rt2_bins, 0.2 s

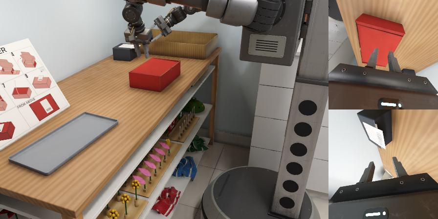R 755 -297 900, 62 59 -52, -58 -11 -81, 51. L 574 93 914, 2 -34 -94, 100 5 0, 28. Base. Camera -91 1227 1283, 40 -80 -44, -90 -44 -1

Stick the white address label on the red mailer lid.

0 130 127 128 130 129 128 138 128 128 128 128 128 128 189 128 128 128
